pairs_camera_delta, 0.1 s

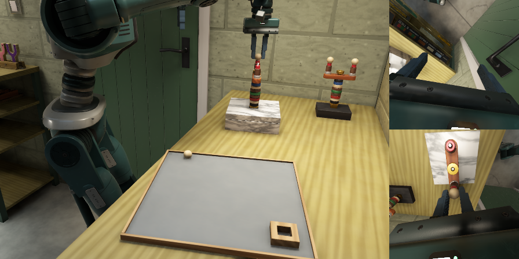R 219 -256 1097, -1 92 40, -100 -2 1, 23. L -57 -437 1331, -1 92 40, -12 -40 91, 110. Base. Camera 436, 1 -92 -40

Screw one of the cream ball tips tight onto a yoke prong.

R: position x=+0 y=+1 z=+1 rotation rx=-0.2 ry=+9.4 rz=+4.1 grip=-23 | L: position x=+0 y=+0 z=+0 | base forward=+0 left=+0 turn_left=+0.0
